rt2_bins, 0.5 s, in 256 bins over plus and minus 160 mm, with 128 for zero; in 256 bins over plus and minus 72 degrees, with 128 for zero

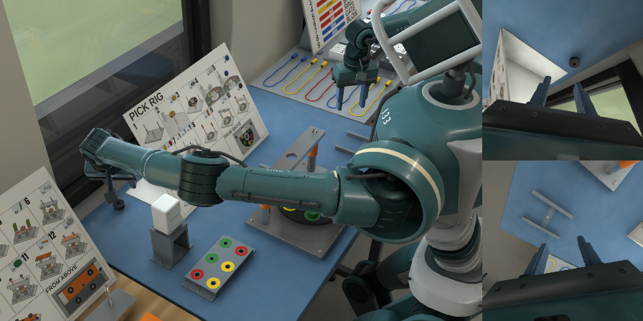R 332 -292 938, 0 0 -100, 70 71 0, 56. L 664 271 902, 24 -40 -89, 86 51 0, 44. Base. Camera -139 934 1780, 44 -64 -63, -83 -56 -1

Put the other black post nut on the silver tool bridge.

0 128 128 128 128 128 128 125 147 128 106 125 126 149 152 128 128 128
